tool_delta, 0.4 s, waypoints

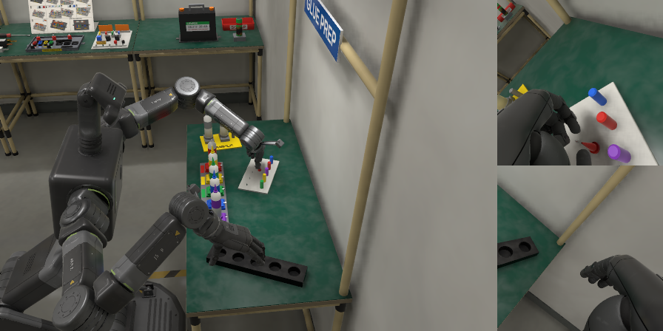R -33 875 787, 0 100 0, 98 0 20, 96, tips 15 -12 123, 21 106 124, 4 106 125, -13 107 122, -28 104 102. L 43 1110 1501, 0 100 0, -15 0 -99, 11, tips 18 -28 107, 18 -65 108, 6 -43 74, -10 -40 66, -21 -39 60. Base. Camera 1898, 0 60 80, 100 0 0

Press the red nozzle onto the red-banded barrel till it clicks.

R500500500 L500499531500500500501t500500500i500500500m500500500r500500499l500501500 B500500500
